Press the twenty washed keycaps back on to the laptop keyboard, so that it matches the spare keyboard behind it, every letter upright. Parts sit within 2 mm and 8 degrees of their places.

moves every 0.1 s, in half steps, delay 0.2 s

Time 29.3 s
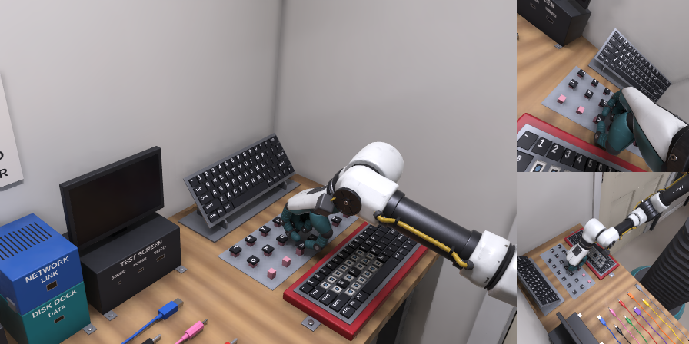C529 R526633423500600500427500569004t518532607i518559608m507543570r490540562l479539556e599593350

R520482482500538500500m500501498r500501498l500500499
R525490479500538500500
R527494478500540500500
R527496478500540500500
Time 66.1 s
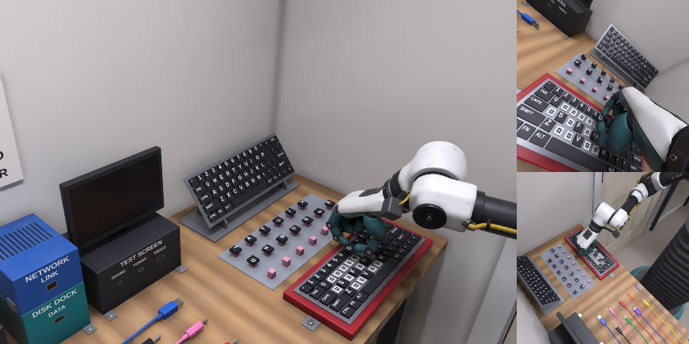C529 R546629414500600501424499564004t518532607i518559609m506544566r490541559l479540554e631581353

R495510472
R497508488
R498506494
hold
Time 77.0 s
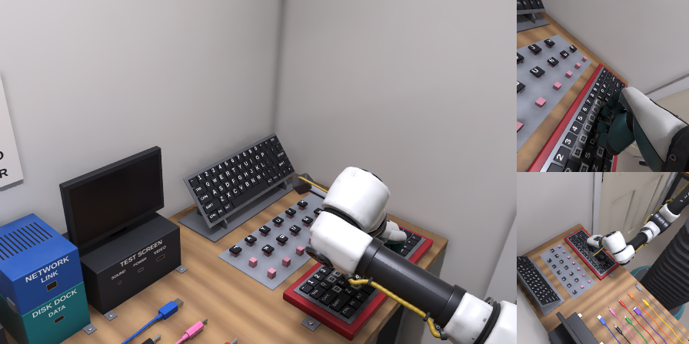C529 R550633409500600500564500576004t517533606i518560609m507545567r490542559l479541553e590600334

R501498496t499501499
R501498496
hold
R499496498
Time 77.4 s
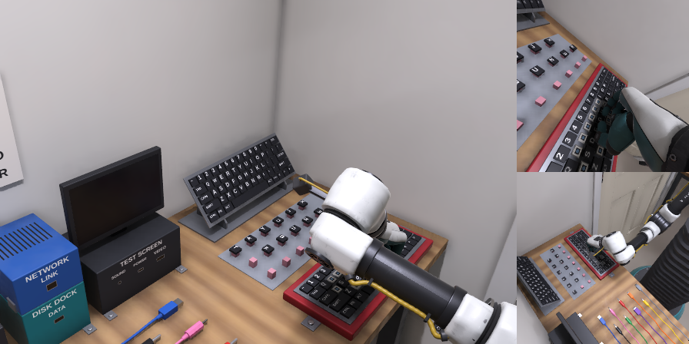C529 R550633409500600500564500577004t517533606i518560609m507545567r490542559l479541553e590601333

hold
hold
Rt500501499i500497499
Rt501500500i500500501
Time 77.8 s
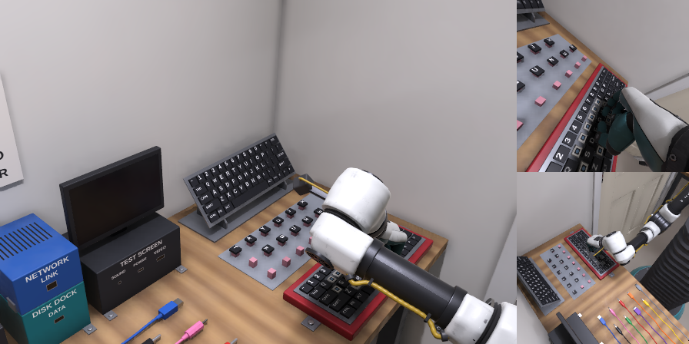C529 R550633409500600500564500577004t516533606i518560608m507545567r490542559l479541553e590601333

Rt500498500i500502500
Rt500495500i500505499
Rt499494501i499507499m500500502r500500502l500499501
Rt500497500m500499504r500499504l500498503
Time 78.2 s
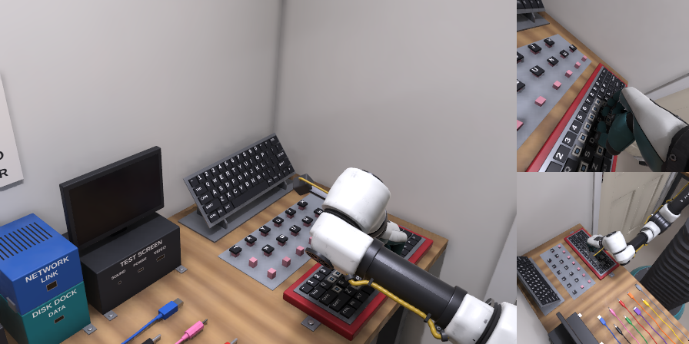C529 R550633409500600500564500577006t517532606i518561609m507545567r490542559l479541553e590601333

Rm500499505r500499505
Rm500499505r500499504l501499503
R499494498501500498500t501500500r500500502
R500490500505500497500r500500502l501500502
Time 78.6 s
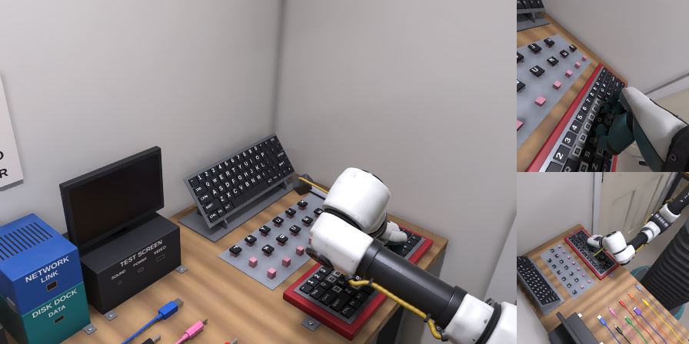C529 R550633409500600500564500577013t517527607i517567608m507544570r490541563l478539556e590601333

R506488509507500494500
R514490521510500491500l500500502
R516496523508500492500m500500501
R509504512505500497500
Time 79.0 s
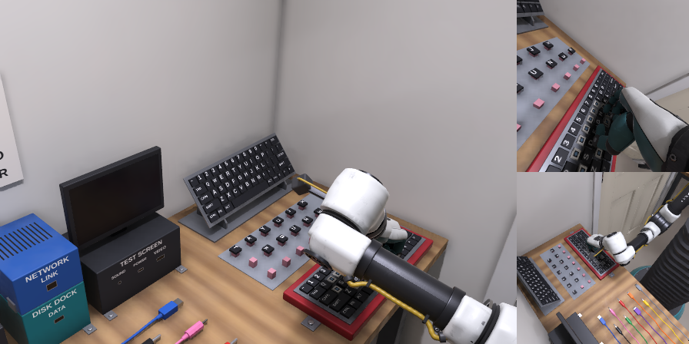C529 R551632410503600503564496576013t517527607i517567608m507543574r490540566l479539558e589601333

R502508501
R499508498
R499504498
hold
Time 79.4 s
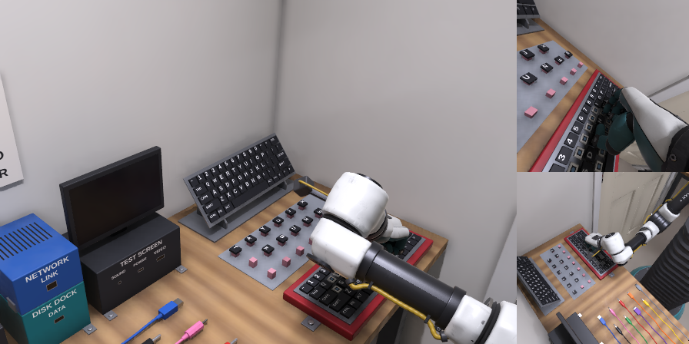C529 R553633413505600507564492576013t517527606i517567608m507543574r490540566l479539560e590600334

hold
R501492498
R499482498
R494474500500490500500
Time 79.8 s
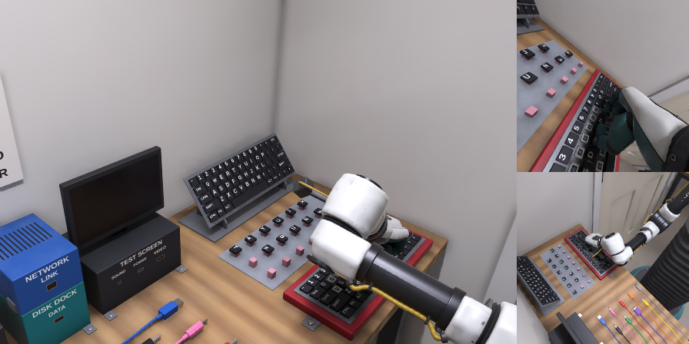C529 R553633413505600506564492576012t517528606i517567608m507543574r490540566l479539560e590600334

R488472501500478500500
R482478503500468500500
R474484505498464501500
R468492504498462501500
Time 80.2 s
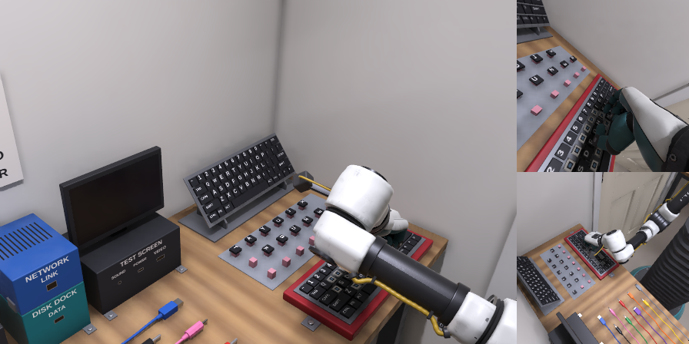C529 R552629413505600507556492582013t517527606i517567608m507543574r490540566l479539560e591600334

R462496506499462502500
R460500506499462502500
R458498507498462501500
R458496507498462501500
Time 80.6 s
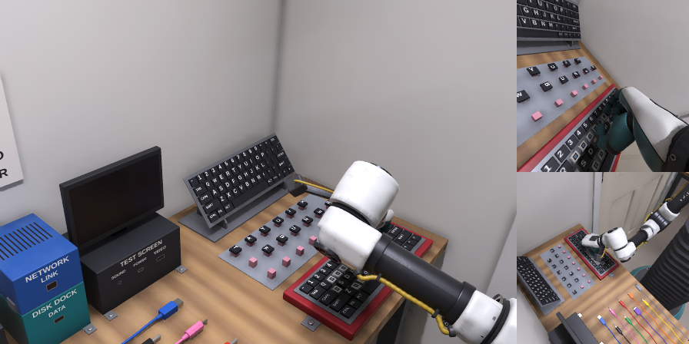C529 R545628415502600506532494594013t517527606i517567608m507543574r490540566l479539560e592600334

R458496505498460501500
R458496507499462502500
R458496507499462502500
R458496507498462501500
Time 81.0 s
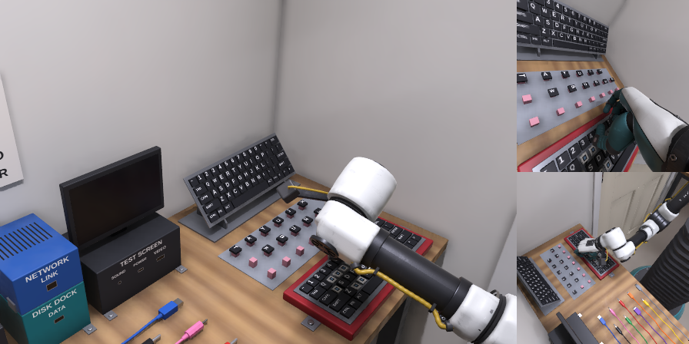C529 R536628416501600505505495600013t517527606i517567608m507543574r490540566l479539560e591600335

R458496507498462501500
R458496507498462501500
R458494507500462500500
R458496507500462500500
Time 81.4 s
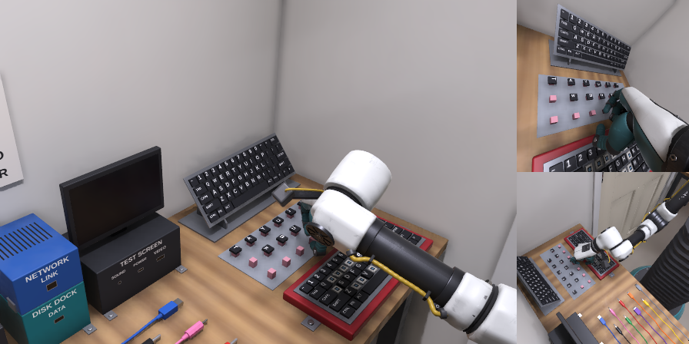C529 R528628418499600503479497598013t517527606i517567608m507543574r490540566l479539560e590599338

R458496507498462501500
R458500505498462501500
R458504505498462501500
R464510504498462499500
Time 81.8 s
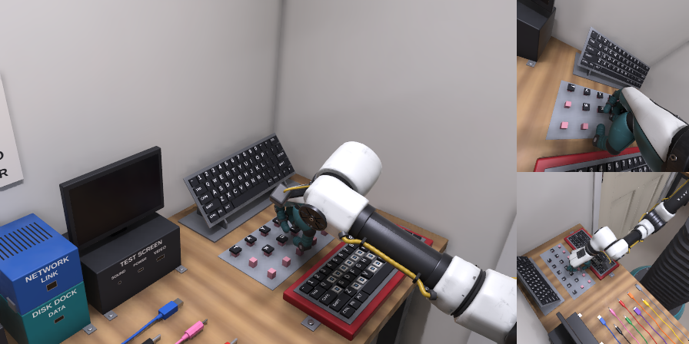C529 R519628420499600502453498588013t517527606i517567608m507543574r490540566l479539560e587597342

R468514504498462499500
R478518502500466500500
R488518501500472500500
R494518500500482500500
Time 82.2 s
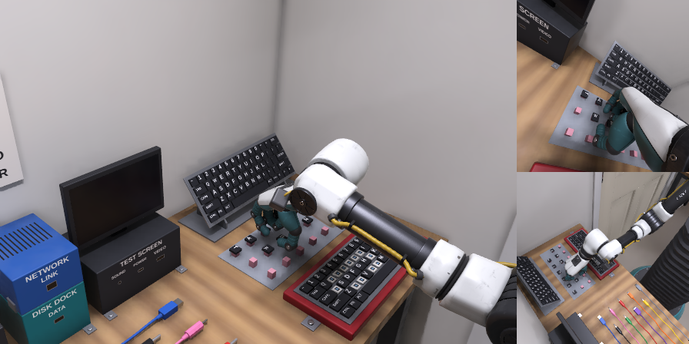C529 R512631421500600500432500573013t517527606i517567608m507543574r490540566l479539560e583595346

R498514499500490500500
R498508499
R499502498
R499500498
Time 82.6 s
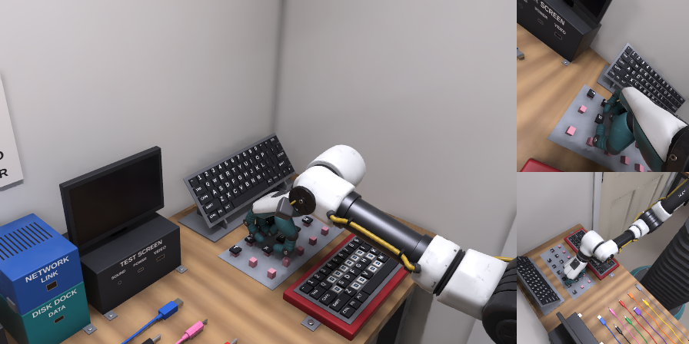C529 R510635422500600500423500564013t517527606i517567608m507543574r490540566l479539560e582594348

hold
hold
hold
Rt500505500i501495500
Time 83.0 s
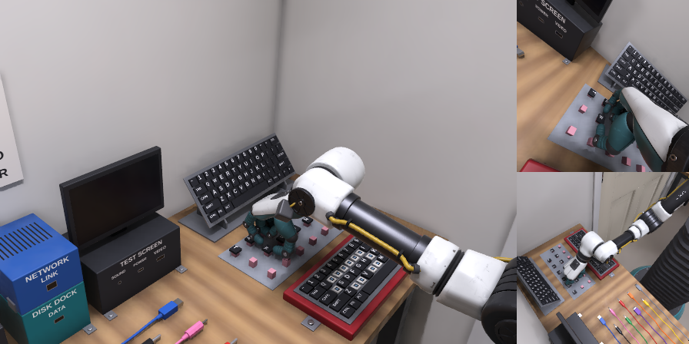C529 R510636422500600500423500564013t517527606i517567608m507543574r490540566l479539560e582594348

R499494496
Ri500495500
Ri500495500
Rt500501500i500495500
Rt500502500i501494500
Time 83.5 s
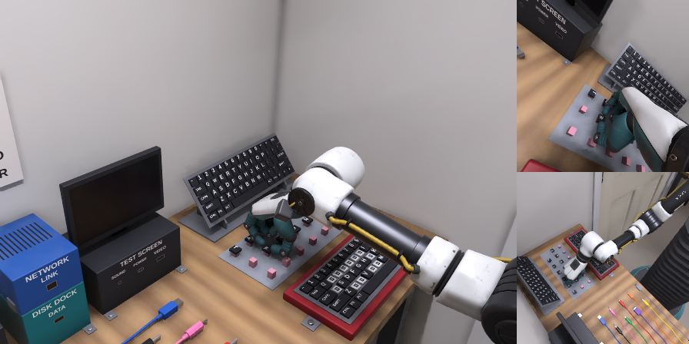C529 R510636422500600500423500564005t517532607i518562608m507543574r490540566l479539560e582594347

Rt500499499i500499499
Rt501502498i501497498m500500498r500500498l500501498
Rm500500497r500500497l501500497
Rt500504499i500497499m500500497l501500497
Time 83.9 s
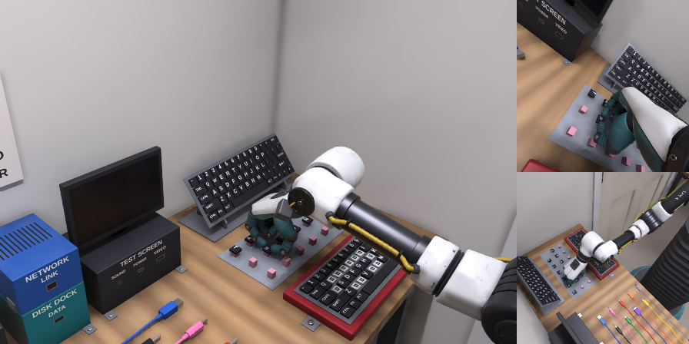C529 R510636422500600500423500564004t517531607i518558608m507543574r490540566l479539560e582594347

Ri500496498m500500497r500500497l501500498
Rm500500497r500500497l500501498
Rm500500497l500501498
R499498498
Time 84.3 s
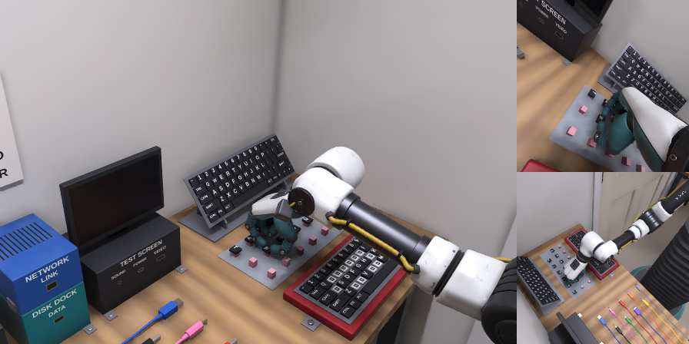C529 R510636422500600500423500564004t518532607i518559609m507543570r490540562l479539556e582594347

R499494498m500501498r500501498l500501499
R501488498
R505480495
R511476489
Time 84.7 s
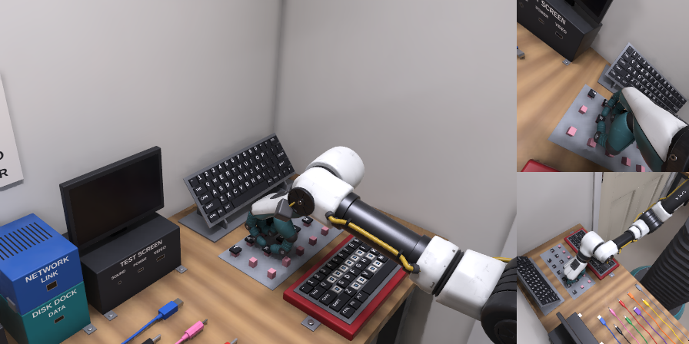C529 R510635422500600500423500564004t518532607i518559609m507544567r490541560l478541554e582594347

R523474477
R537476467
R549482458
R560488453
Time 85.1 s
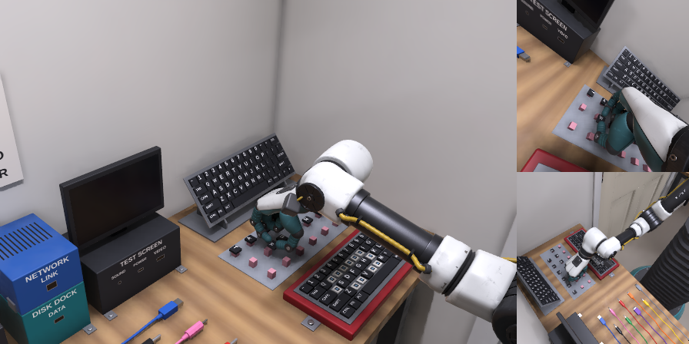C529 R513631419500600500423500564004t518532607i518559609m507544567r490541559l478541554e585594347

R565494448
R568498445
R561502449
R551506457
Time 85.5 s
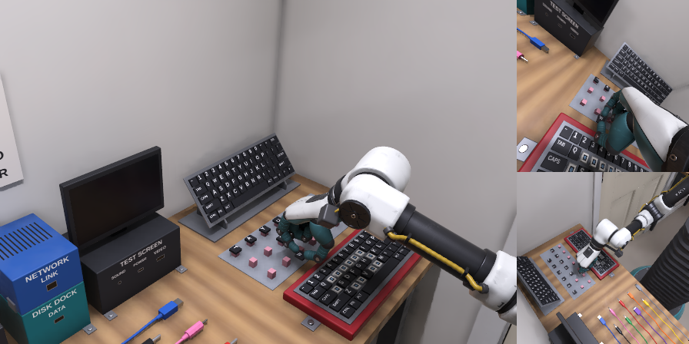C529 R525630410500600501424500564004t518532607i518559609m507544567r490541559l478541554e601597343

R535508470
R521508480
R510508489
R503506495
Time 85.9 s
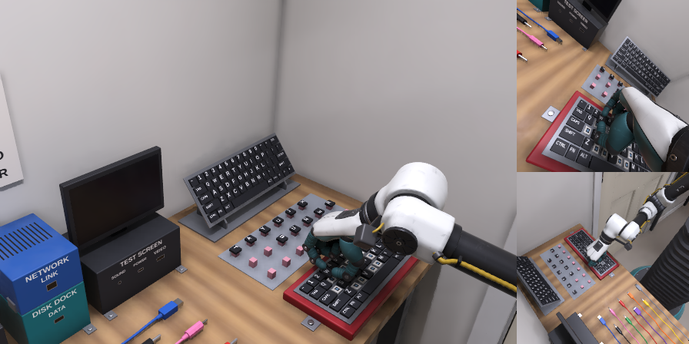C529 R535631402500600500424500564004t518532607i518559609m507544567r490541559l478541554e617595340

R499506498
hold
hold
hold
